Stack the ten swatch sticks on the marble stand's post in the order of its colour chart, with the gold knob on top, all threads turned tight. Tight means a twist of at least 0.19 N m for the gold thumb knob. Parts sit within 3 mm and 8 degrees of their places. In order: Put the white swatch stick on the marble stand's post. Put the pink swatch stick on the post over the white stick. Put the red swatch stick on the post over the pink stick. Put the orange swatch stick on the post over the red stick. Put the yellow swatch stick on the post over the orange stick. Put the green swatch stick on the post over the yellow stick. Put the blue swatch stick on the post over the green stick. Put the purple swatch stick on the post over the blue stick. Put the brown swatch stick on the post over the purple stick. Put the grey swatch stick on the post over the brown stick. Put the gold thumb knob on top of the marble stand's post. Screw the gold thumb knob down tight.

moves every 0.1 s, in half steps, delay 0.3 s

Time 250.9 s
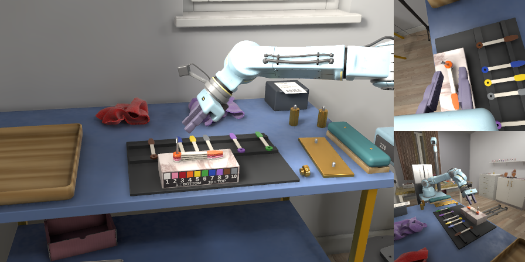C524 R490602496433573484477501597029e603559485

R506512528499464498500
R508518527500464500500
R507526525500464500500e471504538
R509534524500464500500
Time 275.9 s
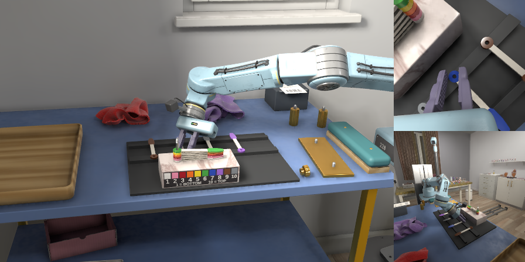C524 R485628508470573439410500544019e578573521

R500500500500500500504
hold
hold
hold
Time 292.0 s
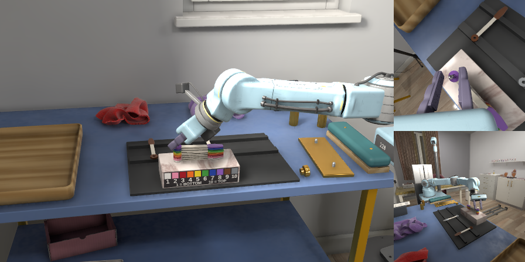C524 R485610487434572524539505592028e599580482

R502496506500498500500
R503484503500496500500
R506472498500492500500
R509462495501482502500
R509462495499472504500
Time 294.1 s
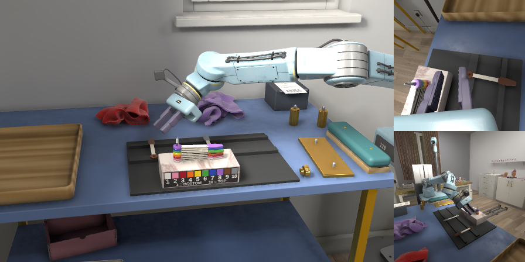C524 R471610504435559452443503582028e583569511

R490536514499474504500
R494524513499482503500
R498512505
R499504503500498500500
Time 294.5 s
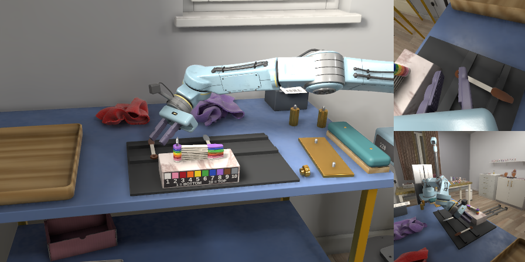C524 R468620509445556438425500567028e575579526

hold
hold
R494510489
R488520479
R487530481
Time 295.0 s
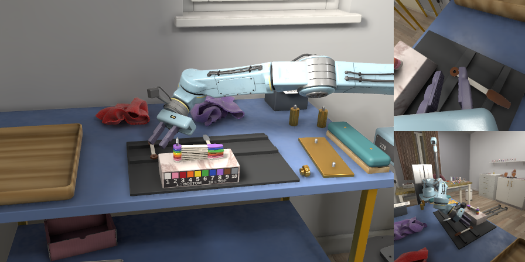C524 R468621509447556436423500564028e574582530

R492528490
R498520494
R504510492
hold
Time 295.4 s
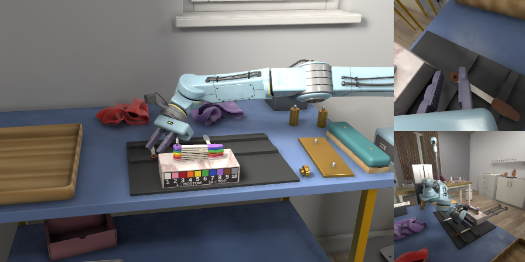C524 R465626506447556436423500564028e573589533

hold
hold
R501500502500502500486
hold
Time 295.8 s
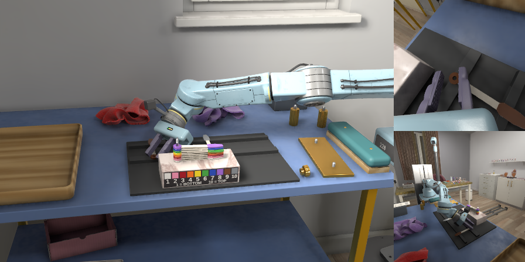C524 R466628505447556436423500564028e573589532

R500500500500500500500
hold
hold
R500500500
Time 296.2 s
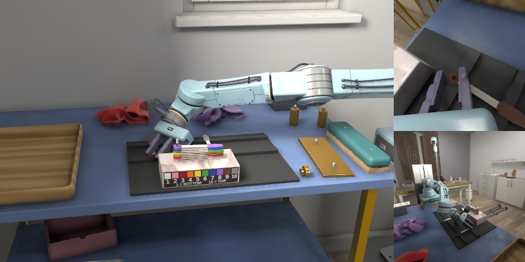C524 R466628505447556436423500564019e574588531

R500500500500500500494
hold
hold
hold
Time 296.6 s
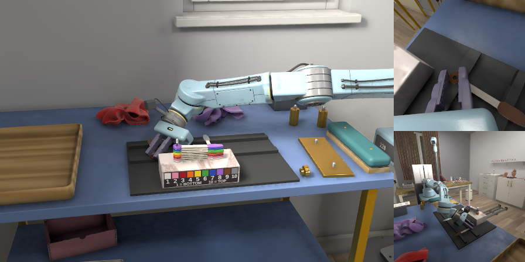C524 R466628505447556436423500564018e573588531

hold
R504488501
R511476502
R527472503
R541482506
R550492507e526452437
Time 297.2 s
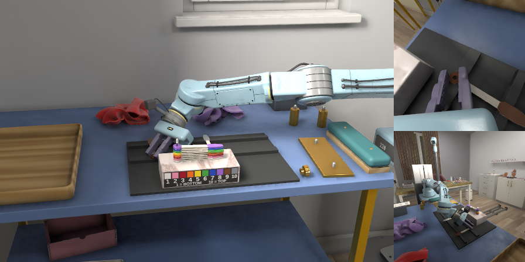C524 R466626505447556436423500564018e574585529

R552508509e524466444
R545518507e520474461
R525524504
R509522501
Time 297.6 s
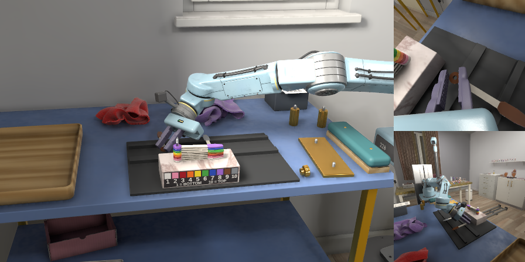C524 R475623507447556436423500564018e579574516

R503514501
hold
hold
hold
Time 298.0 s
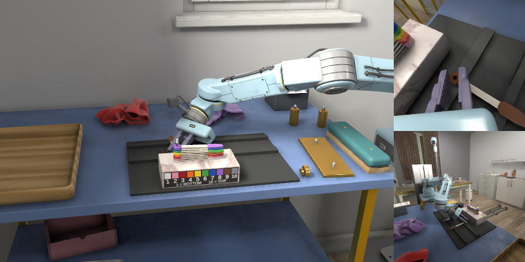C524 R480628508447556436423500564018e580574514

R500498500500500500510
hold
R500500500
hold
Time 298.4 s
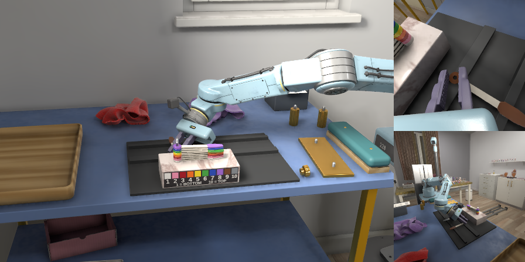C524 R480628508447556436423500564020e580574514

R498500501
R496498501
R495492504
R499480503502498499500
R501472504507492495500
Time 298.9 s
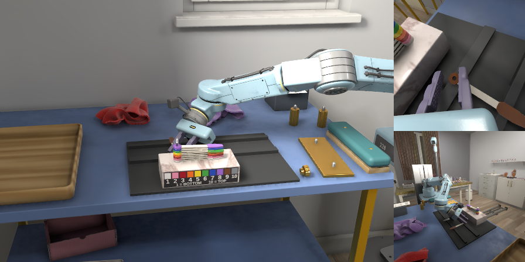C524 R480628508447556436423500564028e580574515

R504478505514484491500
R505488509517478489500
R505490509519476489500
R505490509517476487500
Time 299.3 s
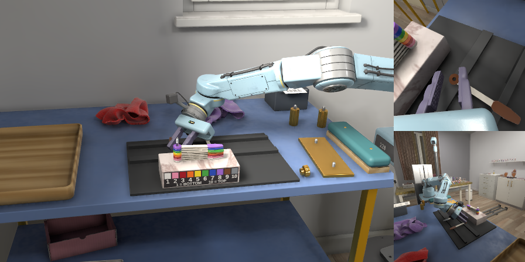C524 R480623508451560436421500561028e579572517

R505494509514482491500
R504498505509490495500
hold
hold
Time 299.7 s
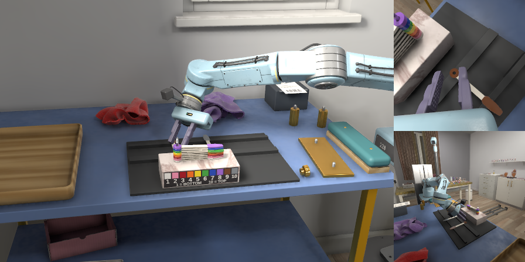C524 R481621511467571438411500546028e576574526

R497512492500498500500
R494524485500496500500
R493532486
R497530491
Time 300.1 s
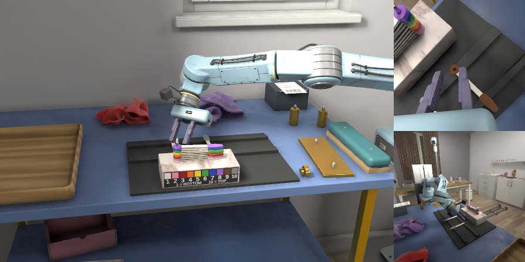C524 R481621511470573439410500544028e576575527

R502520493
R505508496
hold
R502500499
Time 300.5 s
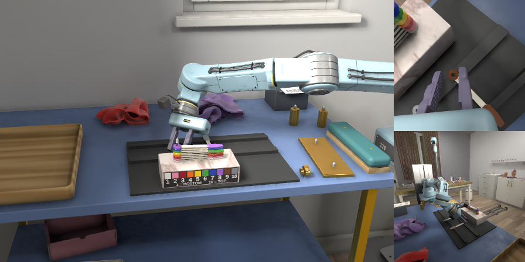C524 R480628508471573438409500542028e575580527

hold
R500500500500500500485
hold
hold
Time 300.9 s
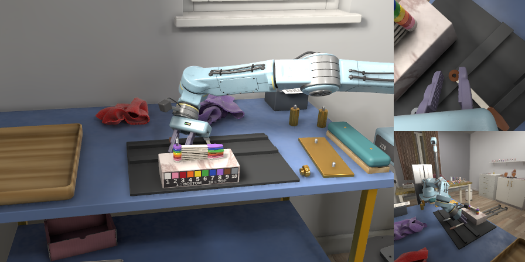C524 R481628508471573438409500542028e575579526

hold
hold
R500500500500498500493
R500500500500498500504
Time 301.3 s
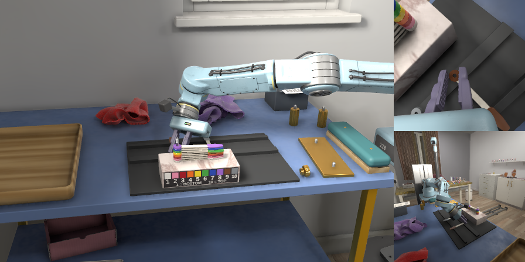C524 R481628508471573438409500542019e575579526

hold
hold
hold
hold
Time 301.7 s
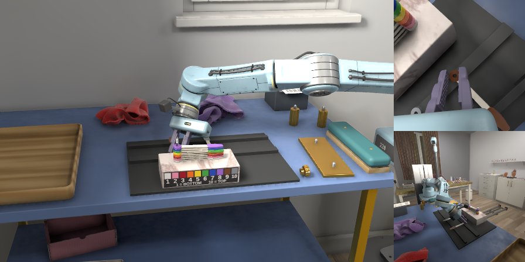C524 R481628508472573438409500541019e575579527

R499482498500504500500
R501462497500508500500
R503446490500518500500
R503444486500528500500
R503440480500534500500
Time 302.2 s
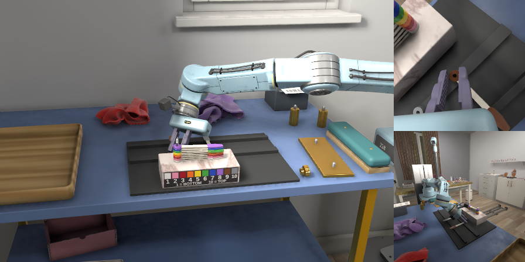C524 R481624507470573439410500544019e576576525

R504438482500538500500
R504442482500538500500
R505450479500538500500e537474439
R506460481500538500500
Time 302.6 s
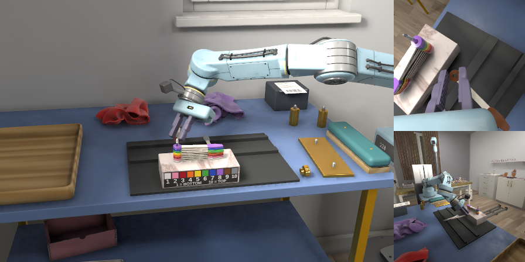C524 R482611504457573448423500564019e583565512

R506468481501538502500
R505480483501536502500
R506490481500536500500
R506496481502538499500
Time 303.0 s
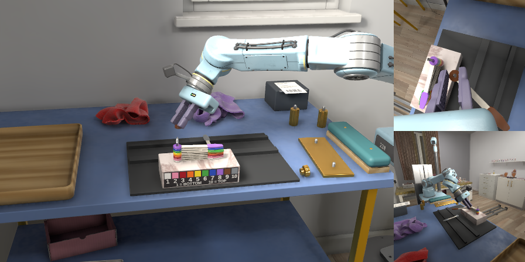C524 R483602500443573462444500583019e591560500

R508498480502538499500
R508500482500538500500
R508500482500538500500
R506500483501536502500
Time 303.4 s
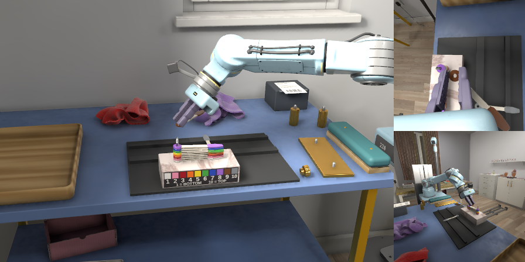C524 R484601496435573479469500595019e597562490

R506502483501536502500
R508500482500538500500
R508500482500538500500
R509500484500538500500
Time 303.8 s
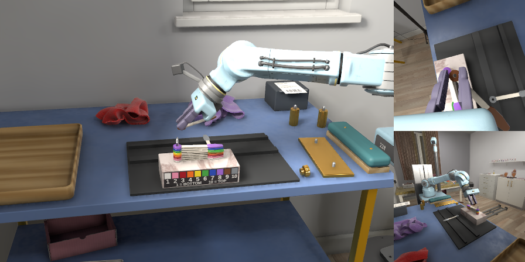C524 R486601492432573498497500600019e602567483

R511502483500538500500
R510500481500536500500
R509500484500534500500
R507500489500528500500
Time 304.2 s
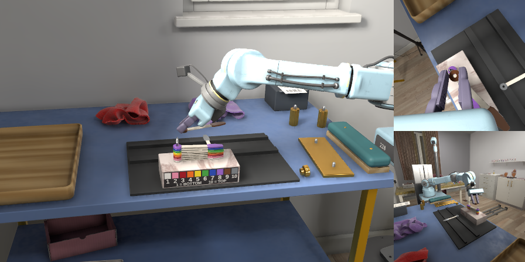C524 R488601489433573515521500598019e603571480

R506502493500518500500
R503500497500510500500
hold
hold
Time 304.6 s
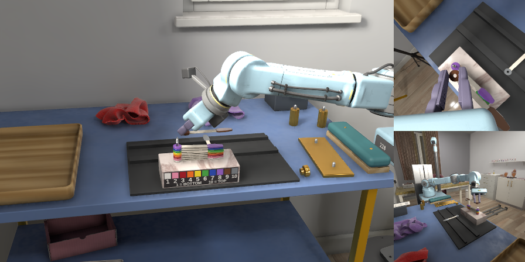C524 R490601486439573530543500590019e601575481

hold
R483500506500492506500
R468498512502488512500
R472502510502490510500
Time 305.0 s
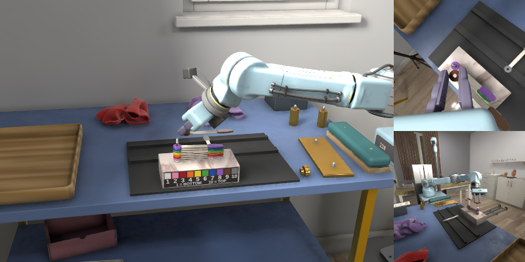C524 R490601485439573531545500589019e601576482

R488504502
R498508501
R500512500
R502514499
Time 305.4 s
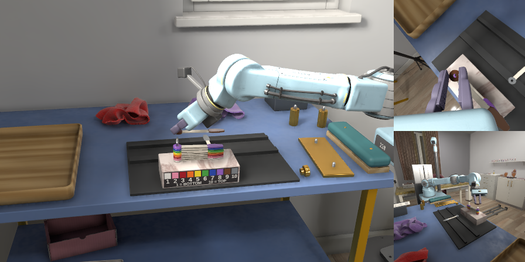C524 R485601487433569527539502592019e599577482

R502516499
R502522499
R500530500
R501530502498500501500
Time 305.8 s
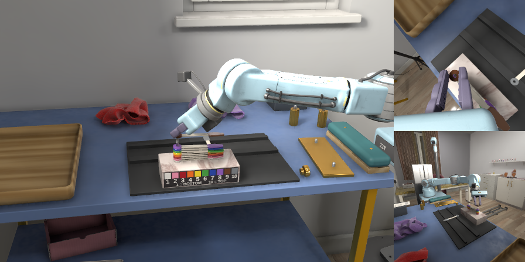C524 R485604487433569527539502592019e600579482

R499524504496500501500
R501502504
hold
hold
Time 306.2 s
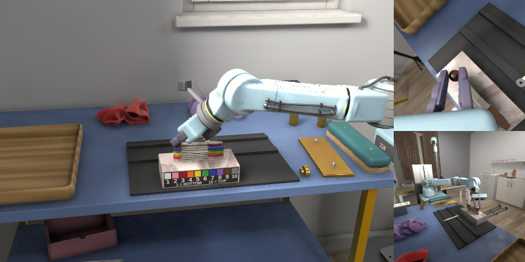C524 R485609487431568526539504592019e601582480

hold
R501500504500500500510
hold
hold
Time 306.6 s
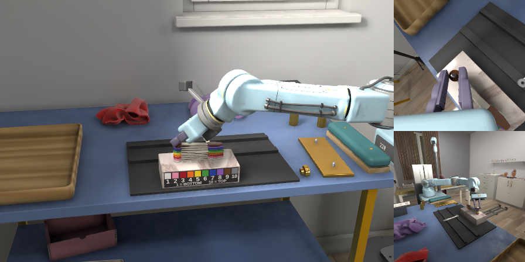C524 R485609487431568525539505592019e601582480

hold
hold
R501498504
R501490504e504502499
R503480501499496498500
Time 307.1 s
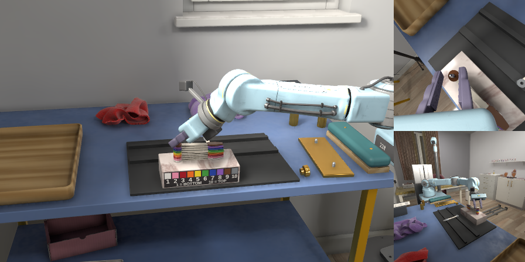C524 R485609488431568525539505592029e601582480

R508474497501486497500
R511470496502476499500
R515478501502470499500
R514492514501468497500
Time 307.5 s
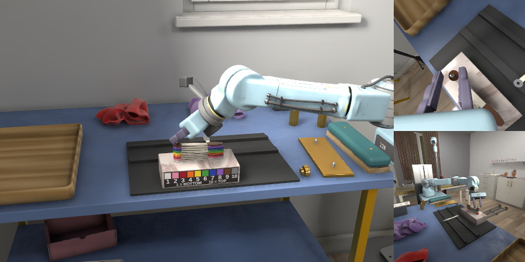C524 R486605488431568523535504594029e602579479

R513504523501464497500
R512512526501464497500
R514512527502464499500
R514512527502464499500
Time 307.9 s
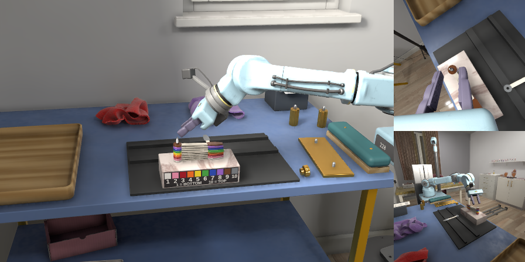C524 R489603490428569506511503599029e607571477

R512510527504464499500
R512512527503466497500
R514512527503464497500e484480525
R514510527501464497500e481482528
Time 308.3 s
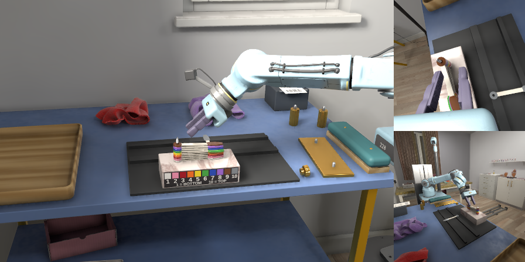C524 R492605496429570488485502599029e606563480

R516514526502464499500
R516514526502466499500
R515516524501464497500
R516520526501464497500
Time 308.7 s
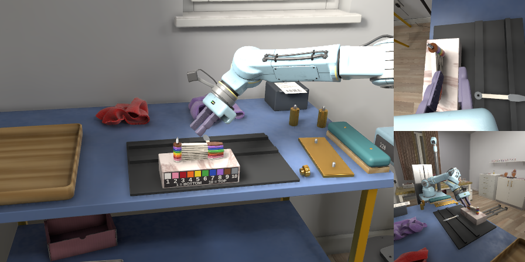C524 R495608502436571471459500591029e602559486

R516522526501466497500
R517524524503466497500
R516524522503464497500
R519526523501464497500
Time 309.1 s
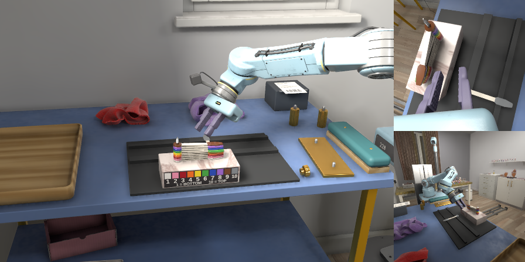C524 R499612507446572456437500577029e597556494

R517526524501466497500
R516524522501468497500e474516533
R515520518502472499500e480514527
R511516513502480499500
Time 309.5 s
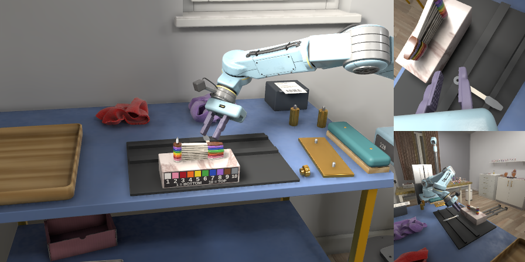C524 R502617512460573445419500558029e591557503

R507508508501488497500
R503504503499494498500
hold
hold
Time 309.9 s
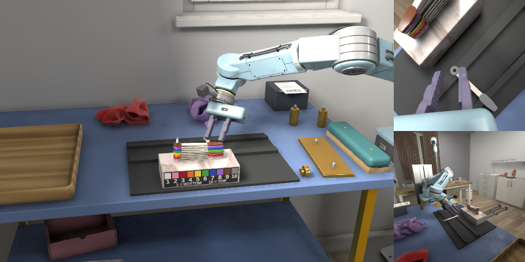C524 R505621515470574440410500544029e588559507

R495514491
R492528484
R494536485
R498532490
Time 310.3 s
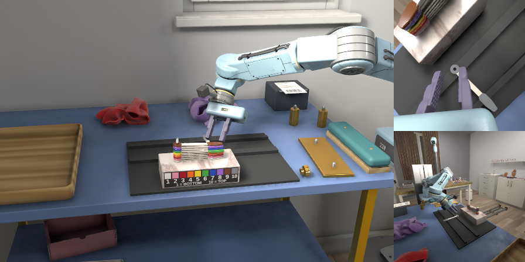C524 R505622515471574440410500544029e587560507

R501520496
R503510497
hold
hold
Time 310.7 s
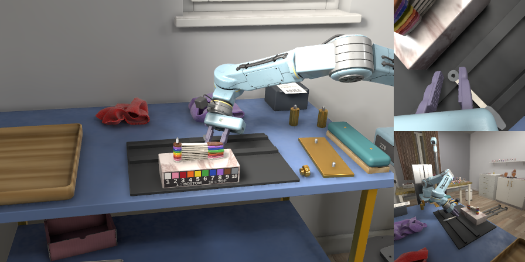C524 R504628512471574440410501544029e586564506

hold
R502500499500500500485
hold
hold
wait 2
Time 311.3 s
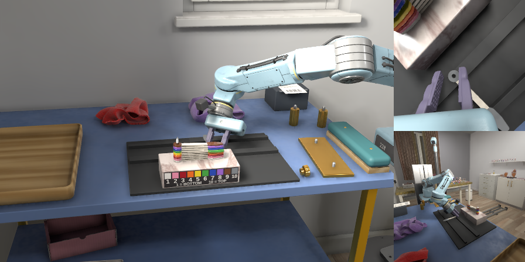C524 R504629512471574440410500544029e587564506

hold
hold
hold
hold
R500500500500500500493
